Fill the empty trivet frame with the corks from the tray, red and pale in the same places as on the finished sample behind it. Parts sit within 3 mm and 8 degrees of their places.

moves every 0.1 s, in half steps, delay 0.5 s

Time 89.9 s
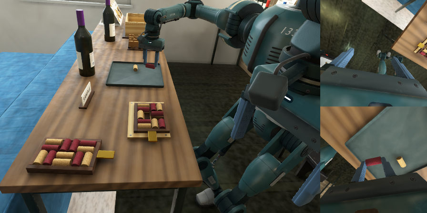C534 R497600485500600500404500529044e547542543 L541555300500600500463500593110e616498306

R515506389499486502500
R514508391499486502500e440492408
R513510393500488500500e447492405
R514512391498488499500e454496399
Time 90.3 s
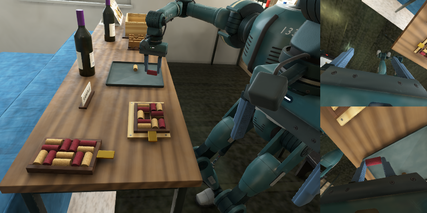C534 R500598462500600500402500520044e532539533 L541555300500600500463500593110e616498306

R515514392498486499500
R515518393499486502500
R511518401499488502500
R510516411500488500500
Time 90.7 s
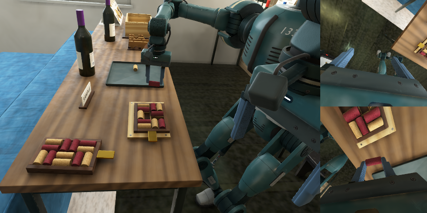C534 R503600439500600501401500510044e518538515 L541555300500600500463500593110e616498306

R509514431498486499500
R507510450497488501500
R504506473499492502500
R500502491
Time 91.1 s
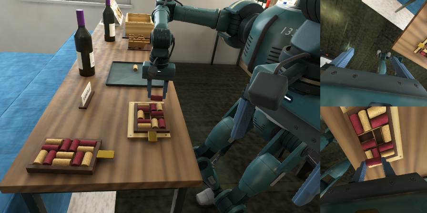C534 R506603416500600500400500501044e509538493 L541555300500600500463500593110e616498306

hold
R499500502
hold
hold
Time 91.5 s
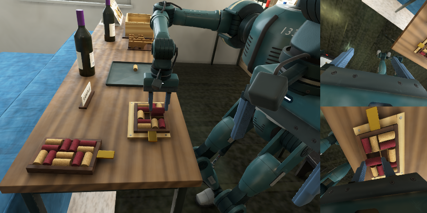C534 R507606402500600500400500492044e507541478 L541555300500600500463500593110e616498306

R500512500
R500524500
R500530500
R498526499
R500520500
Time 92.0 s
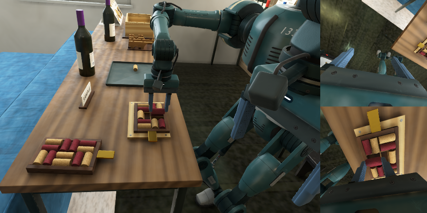C534 R508606402500600500400500491044e507541477 L541555300500600500463500593110e616498306

R500514500500500500511
R500508500
R500504500
hold
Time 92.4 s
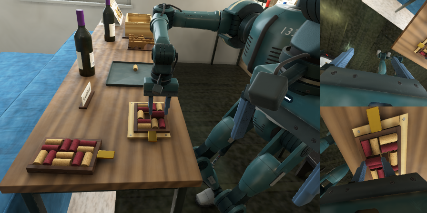C534 R508610402500600500400500491044e507543476 L541555300500600500463500593110e616498306

hold
hold
R498482508
R495464520
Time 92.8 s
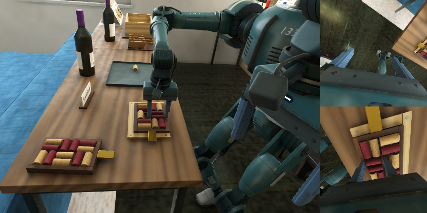C534 R507613402500600500400500491055e507545476 L541555300500600500463500593110e616498306

R487458540500512500500
R482464563500526500500
R475470582498534499500
R472476593500538500500e518484591
R471482599501538498500e525486595
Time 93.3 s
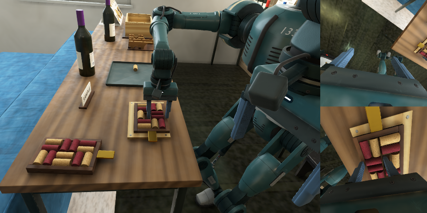C534 R507612402500600500400500491055e507544477 L541555300500600500463500593110e616498306

R471488599501538498500e530490588
R471494599500540500500
R471496599500540500500
R471498599501538498500
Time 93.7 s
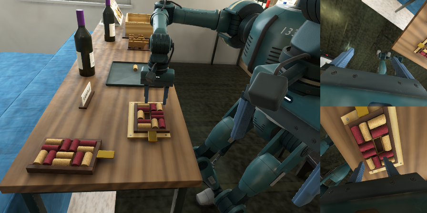C534 R504604415500600499400500507055e508540490 L541555300500600500463500593110e616498306

R471502599503538499500
R471504599502540501500
R471506599500540500500
R471508599500538500500
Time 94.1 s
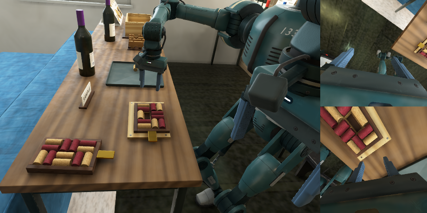C534 R498602436500600499406500535055e515538509 L541555300501600500463500593110e616498306

R471508599500538500500e547500545
R471510599502538501500
R471510599502540501500
R471514599501540498500
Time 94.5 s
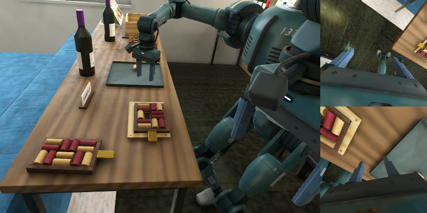C534 R492602457500600499420500560055e524540525 L541555300500600500463500593110e616498306

R470514597500538500500
R474516590500538500500
R476516580502538501500
R482514565502540501500
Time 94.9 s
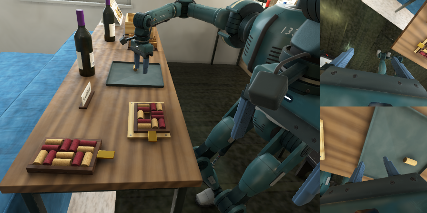C534 R486603478500600499440501580055e535541535 L541555300500600500463500593110e616498306

R485512548500536500500
R491508527500522500500
hold
hold
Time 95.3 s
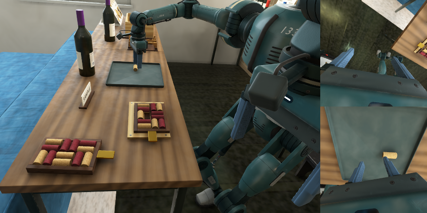C534 R480606498500600499466501594055e542542540 L541555300500600500463500593110e616498305

hold
R502512501
R503524499
R503526499
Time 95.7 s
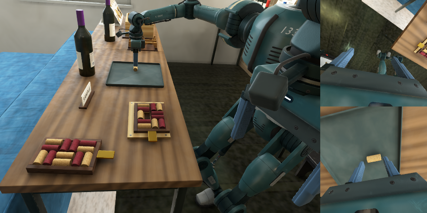C534 R477609509500600499489501599055e544543542 L541555300500600500463500593110e616498305

R500518500
R500510500
R500504500
hold
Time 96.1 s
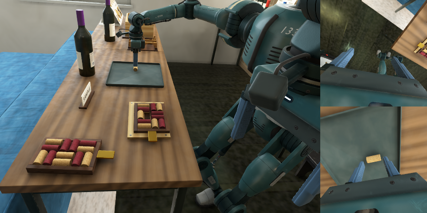C534 R477610509500600500489500599055e544543542 L541555300500600500463500593110e616498306

R500500500500502500486
hold
hold
R500502500
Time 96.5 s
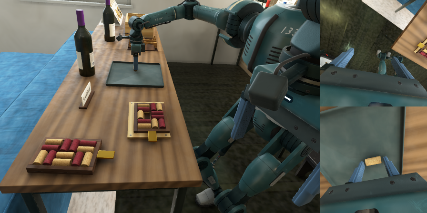C534 R477614509500600500489500599055e543543541 L541555300500600500463500593110e616498306

hold
R500502500500500500496
hold
hold
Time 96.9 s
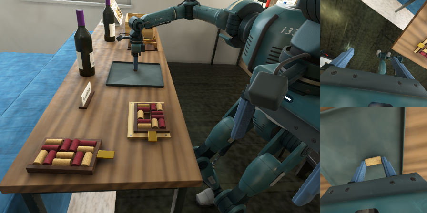C534 R477614509500600500490500600045e543543541 L541555300500600500463500593110e616498306

R500482496
R503462486
R508448466
R512448444
R516456419
R520464401e467488477 Le502500501
R523474391e458486468
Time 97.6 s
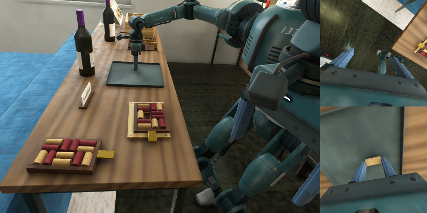C534 R477612508500600500490500600044e544543541 L541555300500600500463500593110e616498306

R522482388e453490464
R524492389e451488456
R524498389e447492449
R523500386e446494442
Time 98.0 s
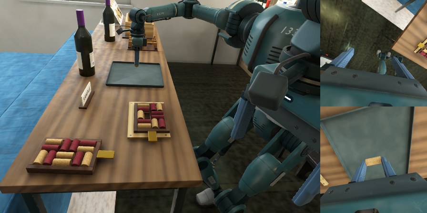C534 R480602495500600500490500600044e542542540 L541555300500600500463500593110e616498306

R523504386e444494432
R523504386
R524506389
R524510389
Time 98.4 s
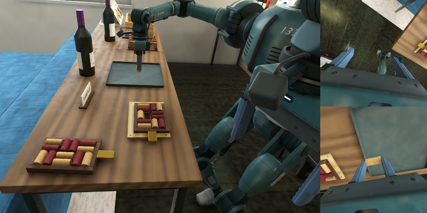C534 R485598471500600500490500600044e532539532 L541555300500600500463500593110e616498306

R522514388
R522516388
R523516391e471500405
R521516399
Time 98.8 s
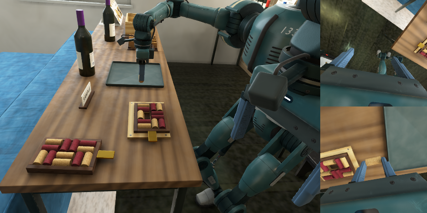C534 R489599447500600500490500600044e520538519 L541555300501600500463500593110e616498306

R517516410
R514514431
R510510452
R506506474
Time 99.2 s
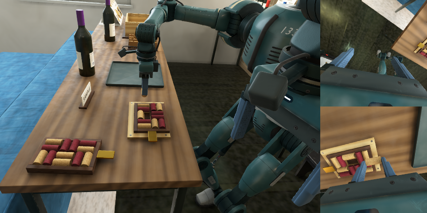C534 R494602423500600500490500600044e511539500 L541555300500600500463500593110e616498306

hold
hold
hold
R500500500
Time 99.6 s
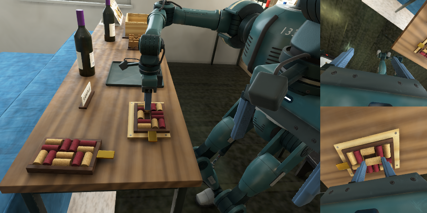C534 R497605406500600500490500600044e507540482 L541555300500600500463500593110e616498306

R500502500
R498512499
R498522499500502500500
R499526497
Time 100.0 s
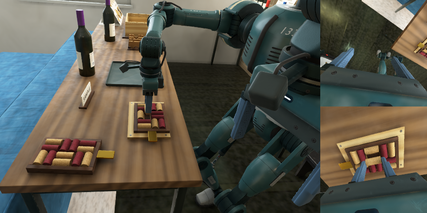C534 R498606404500600499490501600044e507541479 L541555300500600500463500593110e616498306

R500522500
R500516500
R500510500500500500510
R500506500500500500505
hold
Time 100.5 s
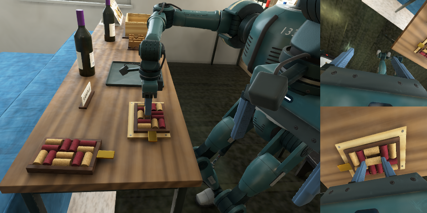C534 R498609404500600499491501600044e507542478 L541555300500600500463500593110e616498306

hold
hold
hold
R500482500
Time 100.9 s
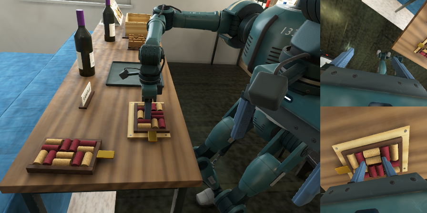C534 R498612404500600499491501600052e507544478 L541555300500600500463500593110e616498306

R500458500
R498438499
R497430501500500500531
R496424500
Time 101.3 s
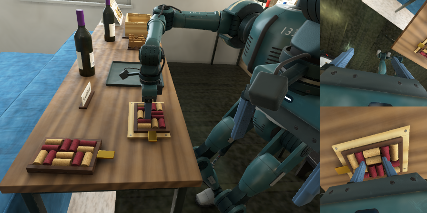C534 R498612404500600500491500600049e507544478 L541555300500600500463500593110e616498306

R493424501
R493430501
R493438501
R493450501
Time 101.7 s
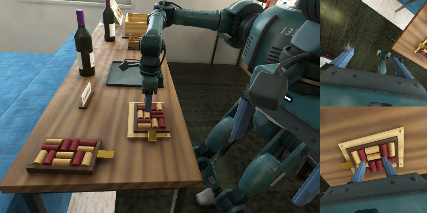C534 R498603404500600499491501600051e507540479 L541555300500600500463500593110e616498306

R495464502
R497482501
R500494500
hold
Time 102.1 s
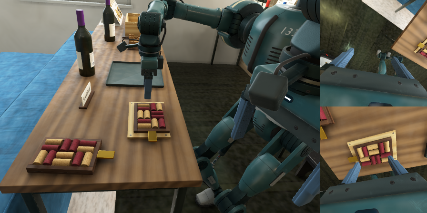C534 R496587404500600499491501600080e507533479 L541555300500600500463500593110e616498306

hold
hold
hold
hold
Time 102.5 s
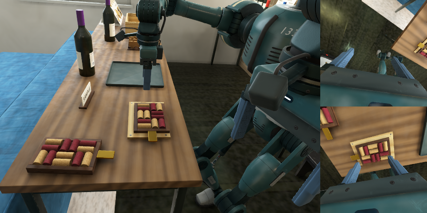C534 R495581405500600500491500600080e508530479 L541555300500600500463500593110e616498306

hold
hold
hold
hold
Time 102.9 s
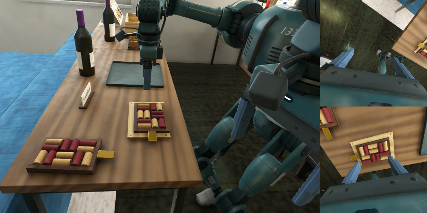C534 R495581405500600500491500600080e508530479 L541555300500600500463500593110e616498306

hold
hold
hold
hold
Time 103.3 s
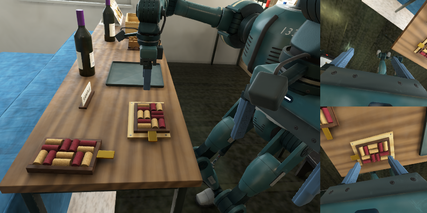C534 R495581404500600500491500600080e508530479 L541555300500600500463500593110e616498306

done
